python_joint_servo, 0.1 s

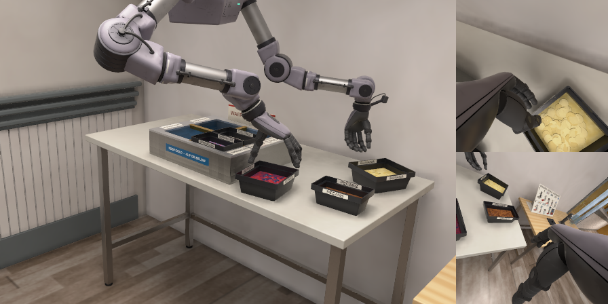R joints -38 54 127 -154 42 -157, 270 -281 1014, 0 0 -100, 97 25 0, 96, tips 15 -12 123, 26 105 124, 5 106 125, -16 106 122, -40 102 103. L joints 23 0 63 1 -86 122, 540 265 916, 32 -52 -79, 42 -67 61, 21, tips 15 -29 124, 22 -64 125, 5 -65 125, -12 -65 121, -32 -66 109. Torso joints 670. Base. Camera 414 -1470 1427, -21 93 -31, 97 23 4
right.servo_j([-0.669, 0.940, 2.213, -2.680, 0.738, -2.744])
right.gripper.move(0.096)
right.move_thumb(0.015, -0.012, 0.123)
right.move_index(0.026, 0.105, 0.124)
right.move_middle(0.005, 0.106, 0.125)
right.move_ring(-0.016, 0.106, 0.122)
right.move_little(-0.040, 0.102, 0.103)
left.servo_j([0.405, 0.005, 1.092, 0.015, -1.498, 2.127])
left.gripper.move(0.021)
left.move_thumb(0.015, -0.029, 0.124)
left.move_index(0.022, -0.064, 0.125)
left.move_middle(0.005, -0.065, 0.125)
left.move_ring(-0.012, -0.065, 0.121)
left.move_little(-0.032, -0.066, 0.109)
torso.move(0.670)
base.move(0.000, 0.000, 0.000)

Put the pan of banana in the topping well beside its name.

right.servo_j([-0.669, 0.942, 2.213, -2.677, 0.738, -2.745])
left.servo_j([0.454, 0.002, 0.982, 0.014, -1.433, 2.161])
left.move_thumb(0.015, -0.029, 0.125)
